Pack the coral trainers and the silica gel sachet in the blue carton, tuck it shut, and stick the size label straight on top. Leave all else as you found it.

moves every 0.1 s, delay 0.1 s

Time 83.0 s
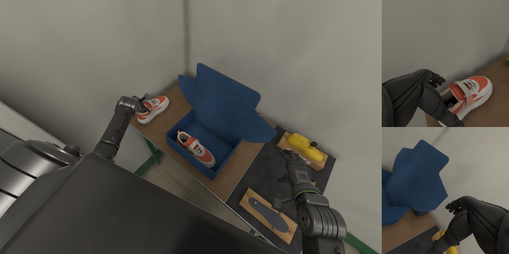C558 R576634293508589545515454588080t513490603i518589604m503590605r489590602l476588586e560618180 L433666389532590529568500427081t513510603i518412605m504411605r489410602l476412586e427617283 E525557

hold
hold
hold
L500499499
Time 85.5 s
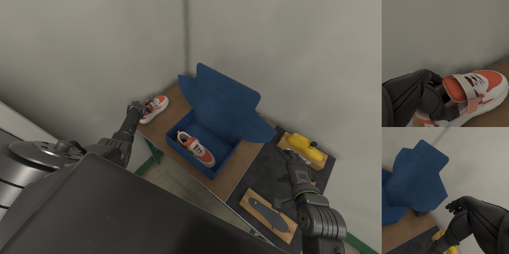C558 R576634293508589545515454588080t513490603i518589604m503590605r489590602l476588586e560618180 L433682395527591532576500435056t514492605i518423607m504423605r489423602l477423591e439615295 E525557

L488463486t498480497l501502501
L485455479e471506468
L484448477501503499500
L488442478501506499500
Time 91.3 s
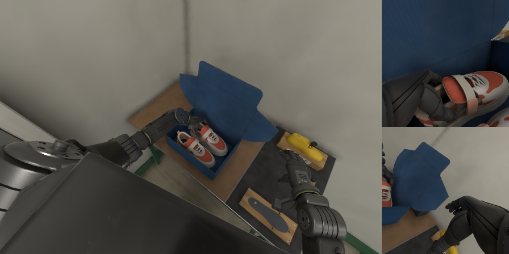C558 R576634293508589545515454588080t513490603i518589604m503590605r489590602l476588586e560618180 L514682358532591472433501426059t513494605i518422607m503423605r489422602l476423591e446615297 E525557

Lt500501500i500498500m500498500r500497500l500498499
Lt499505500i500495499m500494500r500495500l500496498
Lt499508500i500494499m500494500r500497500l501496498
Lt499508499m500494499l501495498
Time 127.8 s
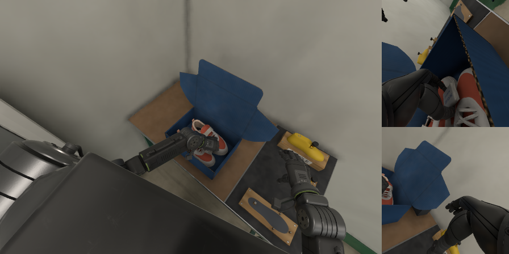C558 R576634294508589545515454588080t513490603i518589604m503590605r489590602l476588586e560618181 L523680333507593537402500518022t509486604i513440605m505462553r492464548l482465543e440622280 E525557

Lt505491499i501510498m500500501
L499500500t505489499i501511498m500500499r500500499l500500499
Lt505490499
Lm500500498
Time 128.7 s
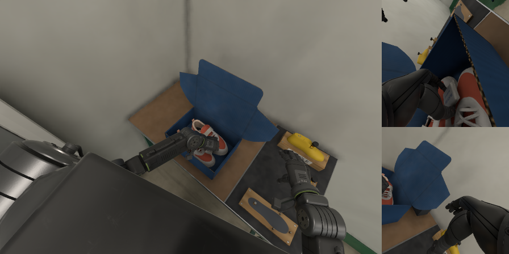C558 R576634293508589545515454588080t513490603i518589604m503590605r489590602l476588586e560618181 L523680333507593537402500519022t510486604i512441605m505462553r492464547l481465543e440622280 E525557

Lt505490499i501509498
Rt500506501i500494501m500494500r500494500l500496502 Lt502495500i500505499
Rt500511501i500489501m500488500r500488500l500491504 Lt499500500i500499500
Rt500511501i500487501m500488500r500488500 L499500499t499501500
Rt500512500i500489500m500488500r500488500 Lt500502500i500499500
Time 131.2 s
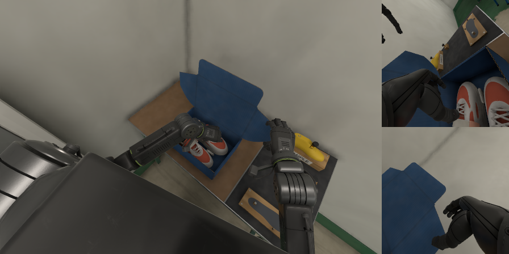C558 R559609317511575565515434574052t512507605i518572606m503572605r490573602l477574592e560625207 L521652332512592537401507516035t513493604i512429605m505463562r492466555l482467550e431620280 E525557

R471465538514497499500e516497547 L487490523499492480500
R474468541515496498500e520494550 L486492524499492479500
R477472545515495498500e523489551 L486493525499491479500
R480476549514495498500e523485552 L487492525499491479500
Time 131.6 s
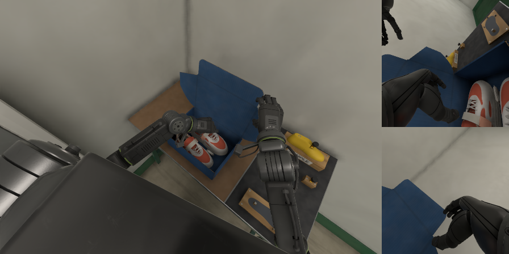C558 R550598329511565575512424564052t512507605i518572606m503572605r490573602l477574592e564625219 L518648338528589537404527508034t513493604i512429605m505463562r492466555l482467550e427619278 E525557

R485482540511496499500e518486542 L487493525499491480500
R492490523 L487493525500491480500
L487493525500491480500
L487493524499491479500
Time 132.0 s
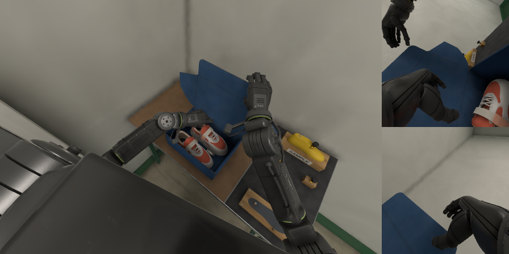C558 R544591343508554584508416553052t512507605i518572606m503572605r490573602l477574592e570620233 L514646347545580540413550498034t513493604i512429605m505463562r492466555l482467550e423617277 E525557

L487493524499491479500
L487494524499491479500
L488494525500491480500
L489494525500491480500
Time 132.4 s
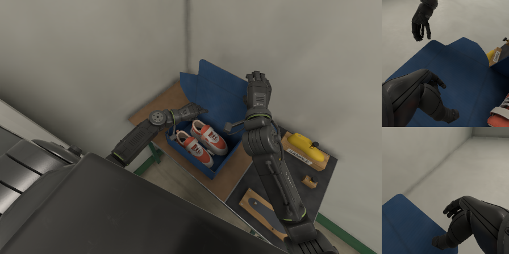C558 R544591344508553584507415553052t512507605i518572606m503572605r490573602l477574592e570620234 L509643358561566545432572487034t513493604i512429605m505463562r492466555l482467550e432622273 E525557

L489494524500491480500
L488493523499491480500
L488493523499491479500
L489493524499491480500
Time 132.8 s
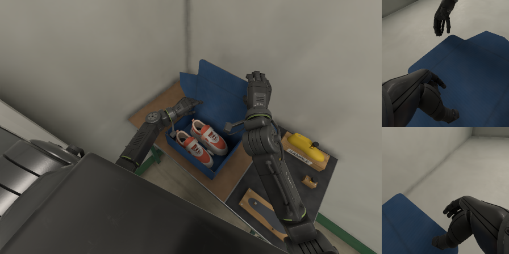C558 R544591344508553584508415553052t512507605i518572606m503572605r490573602l477574592e570620234 L505640366569552550450585482034t513493604i512429605m505463562r492466555l482467550e440624273 E525557

L492495519499493484500
L496497510500496491500
hold
hold
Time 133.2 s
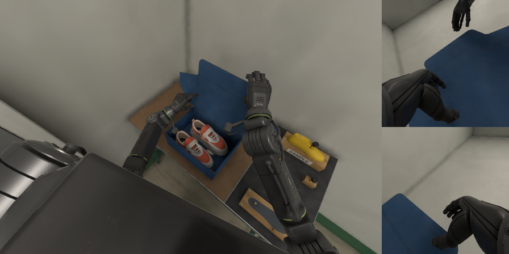C558 R544591344508553584508416553052t512507605i518572606m503572605r490573602l477574592e570620234 L502638373574538556470592477034t513493604i512429605m505463562r492466555l482467550e448624275 E525557

hold
L500499499
hold
hold
R501500498
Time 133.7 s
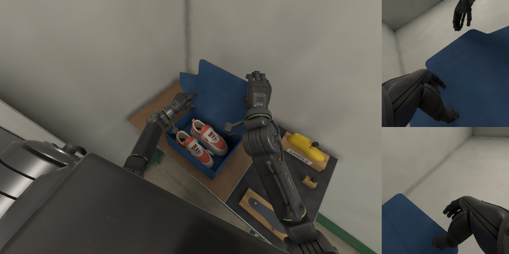C558 R544591344508553584508415553052t512507605i518572606m503572605r490573602l477574592e570620234 L502638373574537556470593477034t513493604i512429605m505463562r492466555l482467550e449624276 E525557

L501498498
hold
hold
hold
R502500501 L500500500
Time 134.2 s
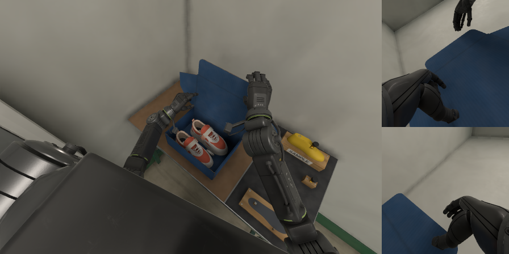C558 R544591344508553584508415553052t512507605i518572606m503572605r490573602l477574592e570620234 L502638373574538556470593477034t513493604i512429605m505463562r492466555l482467550e449624275 E525557

R509505509 L503500503
R517511518 L506501506
R521516522 L509501508
R519519520 L510501509
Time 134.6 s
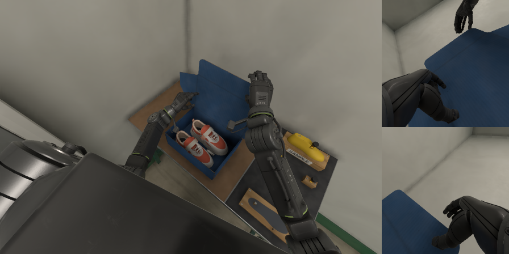C558 R548593348508553584507415553052t512507605i518572606m503572605r490573602l477574592e571620235 L504639375574537556470593478034t513493604i512429605m505463562r492466555l482467550e450624277 E525557

R511520510 L509502509
R500520499 L508501508
R491514488 L505500505
R485509482e489507485
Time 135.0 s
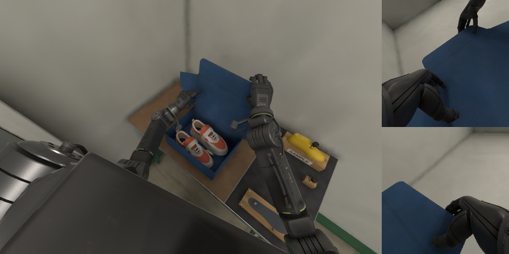C558 R550601350508553584507416553053t512507605i518572605m503572605r490573602l477574592e569621233 L507639378574537556470593478034t513493604i512429605m505463562r492466555l482467550e453622281 E525557

R483507479e489507483 L501499500
R483509479e487507482
R484513481e485508481 Li501499500
R485516482i500494500e483508480
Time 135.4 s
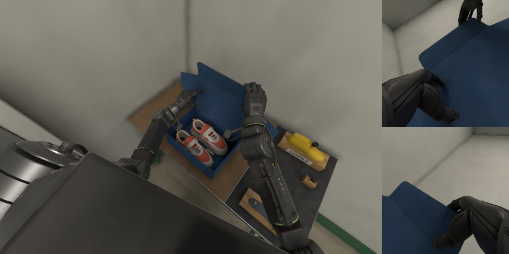C558 R545603345508553584508415553055t512507605i517577605m503572605r490573602l477574592e566623229 L507639379574537556470593478034t513493604i512430605m505463562r492466555l482467550e454622282 E525557

R485519483i500493500e482507479
R486520484i500494500e481506479 Li500499500
R488523485i500493501e485504480
R490525487e491503483 Li499498500
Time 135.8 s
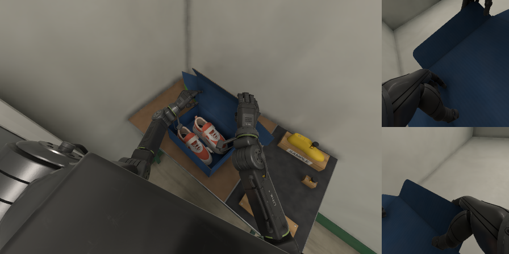C558 R540610339508553584508415553053t512507605i518573605m503572605r490573602l477574592e559625221 L507639379574537556470593478034t513493604i513429605m505463562r492466555l482467550e454622283 E525557

R492526489i500495501e497502486 Li499499500
R494527491e501501490
R496526495e505500494
R499525498e509498499
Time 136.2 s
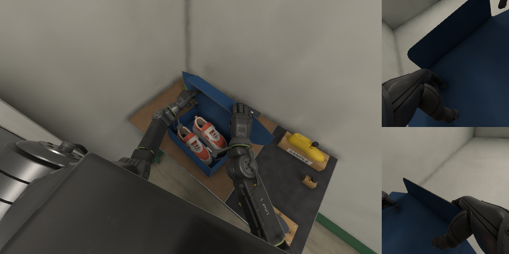C558 R537618335508553585508415552055t512507605i518574606m503574605r490573602l477574592e558626217 L507639379574537556470593478034t513493604i512429605m505463562r492466555l482467550e454622283 E525557

R502523501i499492500e513498503
R503521502m500496500r500498500e515497505
R502516502e512498505
Ri500502500m500494500r500493500
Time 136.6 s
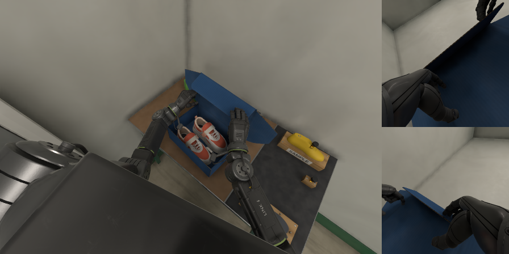C558 R537625336508553585507415552051t512507605i517567606m503574605r489576602l477574592e562625218 L507639379574537556470593477034t513493604i512429605m505463562r492466555l482467550e454622283 E525557

Ri500505500m500495500r500494500
Rr500494500
Rr500494500
Rm500499499
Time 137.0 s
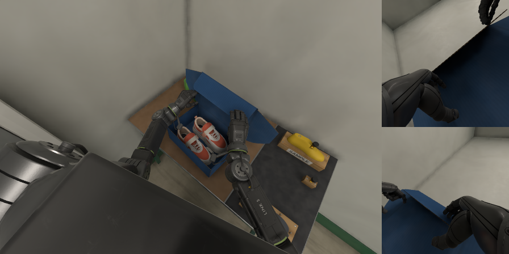C558 R537625336508553584507415553051t512507605i517571606m503570605r490573602l477574592e563625218 L507639379574537556470593477034t513493604i512429605m505463562r492466555l482467550e454622282 E525557

Rm500501500
R496498494t500495500i500506500m500508500r500501501l499504499 L491499496t500506500i500495500
R488494485t500489500i500511500m500513500r500506500l499509497 L474497490t500511500i500489500
R480486476t500485499i500513500m500517500r500516500l499512495 L458492491499499499500t500516499i501485499e471503487
R475477471t500487499i500510499m500514500r500515500 L450487500498498498500t500513498i501487498e468499494
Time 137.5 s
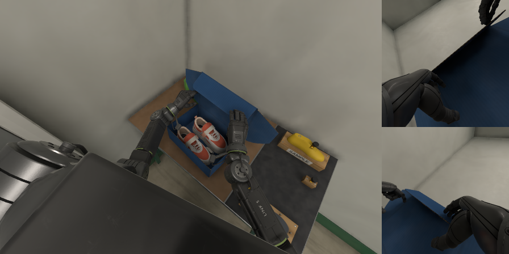C558 R536625334508553584507415553061t512502605i517577606m503576605r489576603l476578590e562625216 L504639378574538556470593477041t513497605i512424606m505463562r492466555l482467550e451623280 E525557

R479472467501502500500i500507499r500512499l500506497 L450483516496495497500t500508499
R490473463502505499500 L454481532494493496500i500497499
R509482462502509499500r500501500 L458479543493490495500
R529494464503514498500r500498500e503496466 L461480548492488495500
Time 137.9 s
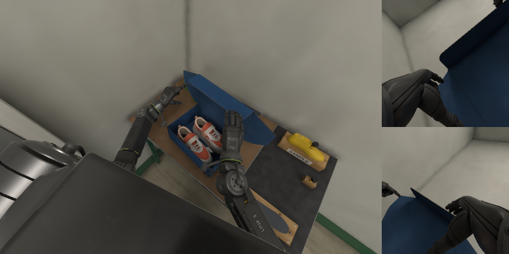C558 R529617323510553584508415552080t512490603i517588605m503590605r489592602l476588586e560626209 L487634382572538558474592472061t513511603i513411604m505463562r492466555l482467550e442622281 E525557

R545504470504517498500 L464481551492487494500
R554510479505518497500 L467482553492487495500
R558512487505518497500 L480484551493489496500
R560512494504518497500 L500487547495491497500
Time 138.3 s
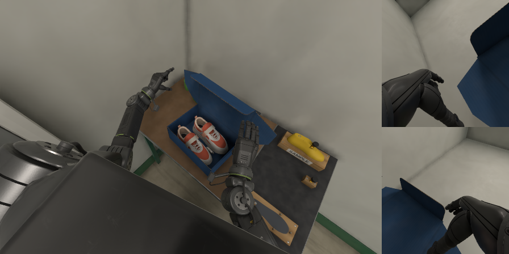C558 R542616313525549583515413547080t512490603i517587605m503590605r489590602l476588586e562624198 L474628400566539564485591460061t513511603i513411604m505463562r492466555l482467550e440617293 E525557

R561512497504518498500 L520491539497494498500
R562512498504517498500 L535495530
R562512497504516498500 L535497519
R562511495503515498500 L524498509
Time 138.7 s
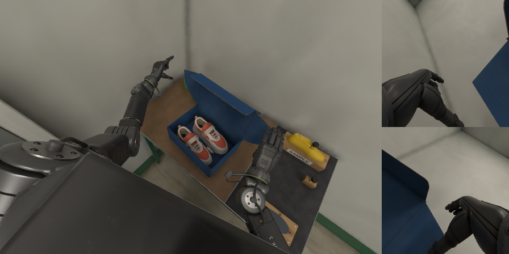C558 R563621311543545578521410539080t512490603i517587605m503590605r489590602l476588586e566623196 L477625415563540567492589455061t513511603i513411604m505463562r492466555l482467550e447609305 E525557

R555509503502513498500 L510498502499500501500
R544505517502510499500
R532502531501506499500 L500499499
R523500540
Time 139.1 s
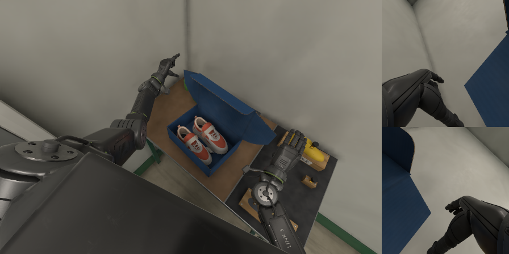C558 R582624313556541572525409533080t512490603i517587605m503590605r489590602l476588586e569622200 L482624418562541567491589455061t513511603i513411604m505463562r492466555l482467550e451607309 E525557

R515499535
R508499521
hold
hold
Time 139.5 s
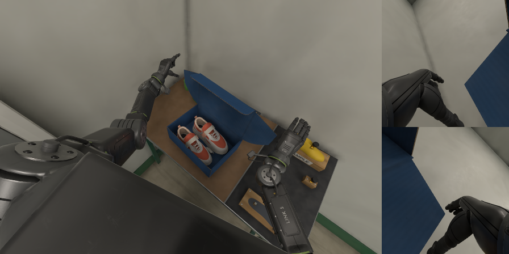C558 R589624324558541571525409532080t512490603i517587605m503590605r489590602l476588586e570623210 L482625417562541567491588454061t513511603i513411604m505463562r492466555l482467550e451606308 E525557

R500499499
hold
hold
hold
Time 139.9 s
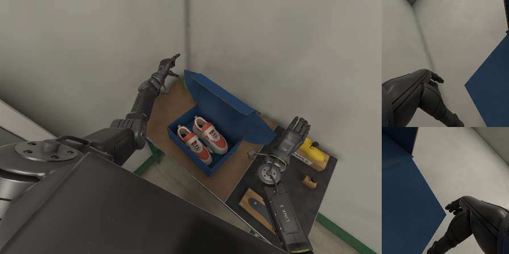C558 R589624325557541571525409532080t512490603i517587605m503590605r489590602l476588586e570623211 L482625418562541567491589454061t513511603i513411604m505463562r492466555l482467550e451606309 E525557

hold
R500500499
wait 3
R500499499
hold
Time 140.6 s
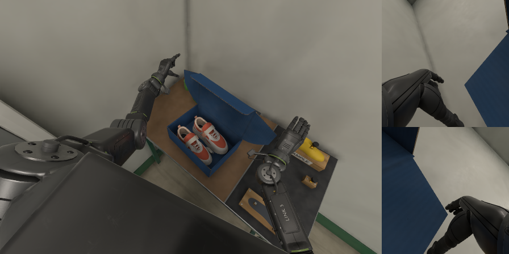C558 R589624325557541571525409532080t512490603i517587605m503590605r489590602l476588586e570623211 L482625418562541567491589454061t513511603i513411604m505463562r492466555l482467550e451606309 E525557

hold
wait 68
B502506492
B505515480
B506519474
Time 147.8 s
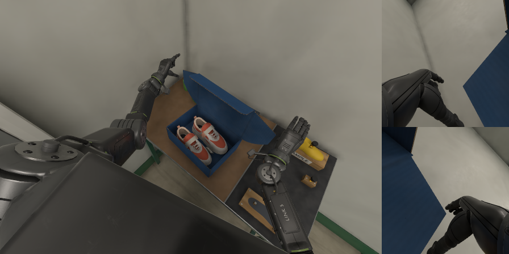C558 R588625326557541571526409532080t512490603i517587605m503590605r489590602l476588586e569624213 L482624418562541567491589455061t513511603i513411604m505463562r492466555l482467550e450606310 E525557

B504513481
hold
hold
hold
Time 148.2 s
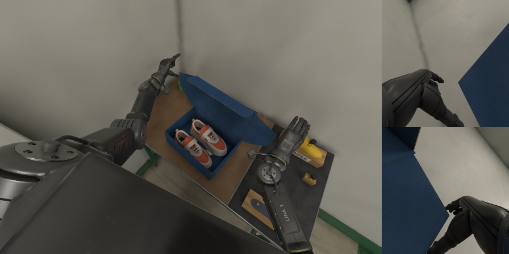C559 R589624325558541571525409532080t512490603i517587605m503590605r489590602l476588586e571623210 L483625417562541567491588454061t513511603i513411604m505463562r492466555l482467550e452606307 E525557

hold
hold
hold
hold
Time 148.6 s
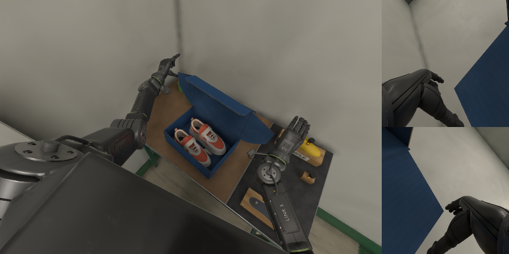C558 R589624325557541571525409532080t512490603i517587605m503590605r489590602l476588586e569623212 L482625418562541567491589454061t513511603i513411604m505463562r492466555l482467550e451606309 E525557

hold
hold
hold
hold
